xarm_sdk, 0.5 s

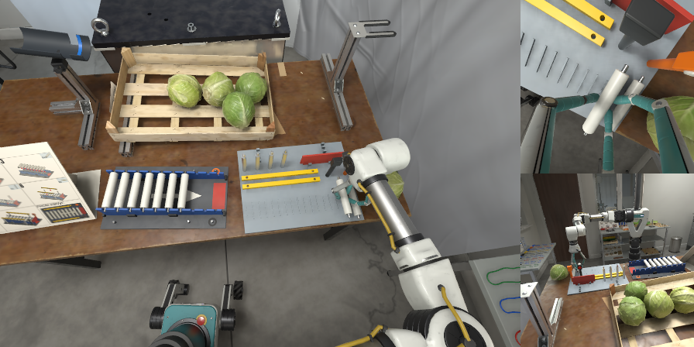R 520 -575 60, 0 0 -100, 14 -99 0, 25, tips 0 -22 199, 13 11 198, -13 11 198. Base. Camera 227 -263 868, 41 -2 -91, 3 -100 3
arm.set_servo_cartesian([519.9, -575.5, 59.6, 180.0, 0.0, 8.3])
arm.set_gripper_position(120)
arm.move_thumb(0.0, -22.3, 199.1)
arm.move_index(13.3, 10.6, 197.9)
arm.move_middle(-13.2, 10.6, 198.1)
base.move(0.0, 0.0, 0.0)

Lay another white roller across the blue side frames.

arm.set_servo_cartesian([520.4, -572.0, 117.6, 179.2, 0.1, 19.2])
arm.set_gripper_position(49)
arm.move_thumb(0.0, -15.1, 197.3)
arm.move_index(9.1, 5.3, 196.1)
arm.move_middle(-9.8, 5.9, 196.5)
